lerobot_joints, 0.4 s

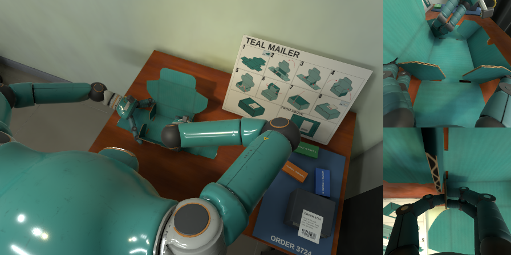R joints 87 44 -95 125 25 -86 21, 455 -78 789, 64 0 -77, -2 100 -1, 0, tips 0 -10 129, 12 5 131, -12 5 130. L joints 53 60 -64 98 139 -35 -3, 421 63 776, 0 -91 -42, -100 -1 1, 126, tips 0 99 128, 12 -87 138, -12 -75 146. Torso joints 441. Base. Camera 22 -250 1644, 43 17 -89, 34 -94 -1
{"right_j1.pos": 86.9, "right_j2.pos": 44.0, "right_j3.pos": -95.1, "right_j4.pos": 124.6, "right_j5.pos": 24.6, "right_j6.pos": -85.8, "right_j7.pos": 21.1, "right_grip.pos": 0, "right_thumb_x.pos": 0.0, "right_thumb_y.pos": -9.7, "right_thumb_z.pos": 129.0, "right_index_x.pos": 11.5, "right_index_y.pos": 5.3, "right_index_z.pos": 130.7, "right_middle_x.pos": -11.5, "right_middle_y.pos": 4.7, "right_middle_z.pos": 130.5, "left_j1.pos": 53.3, "left_j2.pos": 59.7, "left_j3.pos": -64.2, "left_j4.pos": 97.6, "left_j5.pos": 139.3, "left_j6.pos": -35.2, "left_j7.pos": -3.0, "left_grip.pos": 100, "left_thumb_x.pos": 0.0, "left_thumb_y.pos": 99.3, "left_thumb_z.pos": 127.9, "left_index_x.pos": 11.5, "left_index_y.pos": -86.9, "left_index_z.pos": 138.3, "left_middle_x.pos": -11.5, "left_middle_y.pos": -75.1, "left_middle_z.pos": 145.6, "t1.pos": 441.4, "forward.pos": 0.0, "left.pos": 0.0, "turn_left.pos": 0.0}

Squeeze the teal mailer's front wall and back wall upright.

{"right_j1.pos": 87.0, "right_j2.pos": 43.9, "right_j3.pos": -95.2, "right_j4.pos": 124.6, "right_j5.pos": 24.5, "right_j6.pos": -86.0, "right_j7.pos": 21.0, "right_grip.pos": 0, "right_thumb_x.pos": 0.0, "right_thumb_y.pos": 4.6, "right_thumb_z.pos": 118.4, "right_index_x.pos": 11.5, "right_index_y.pos": -5.8, "right_index_z.pos": 125.0, "right_middle_x.pos": -11.5, "right_middle_y.pos": -9.3, "right_middle_z.pos": 118.7, "left_j1.pos": 54.1, "left_j2.pos": 59.4, "left_j3.pos": -64.3, "left_j4.pos": 96.5, "left_j5.pos": 139.9, "left_j6.pos": -35.8, "left_j7.pos": -3.1, "left_grip.pos": 90, "left_thumb_x.pos": 0.0, "left_thumb_y.pos": 72.1, "left_thumb_z.pos": 142.3, "left_index_x.pos": 11.5, "left_index_y.pos": -58.7, "left_index_z.pos": 149.3, "left_middle_x.pos": -11.5, "left_middle_y.pos": -52.4, "left_middle_z.pos": 150.9, "t1.pos": 441.1, "forward.pos": 0.0, "left.pos": 0.0, "turn_left.pos": 0.0}
